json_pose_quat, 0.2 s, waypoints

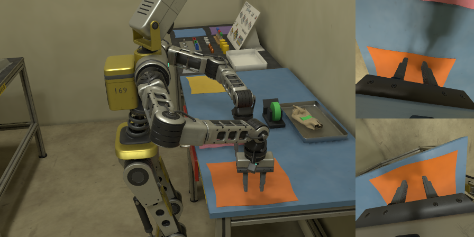R 345 -420 924, 0 4 -100, -99 11 1, 40. L 358 -205 923, -1 -10 -100, 99 -11 0, 36. Base. Camera 67 -1479 1713, 4 90 -44, 100 -7 -6
{"right": {"position": [0.345, -0.420, 0.924], "rotation": [0.013, -0.666, 0.746, 0.016], "gripper": 0.040}, "left": {"position": [0.358, -0.205, 0.923], "rotation": [0.033, 0.743, 0.668, -0.036], "gripper": 0.036}, "base": [0.000, 0.000, 0.000]}

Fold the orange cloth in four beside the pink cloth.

{"right": {"position": [0.353, -0.444, 0.916], "rotation": [0.009, -0.704, 0.710, 0.011]}, "left": {"position": [0.352, -0.213, 0.918], "rotation": [0.035, 0.706, 0.706, -0.034]}}
